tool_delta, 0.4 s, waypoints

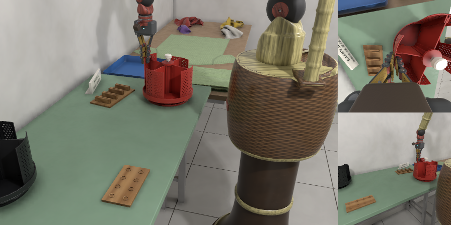R -102 521 1543, 0 100 -1, 93 0 -37, 2. Base. Camera 699, 0 46 89, 100 -1 0

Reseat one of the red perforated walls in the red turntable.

R500498521500500500498 B500500500
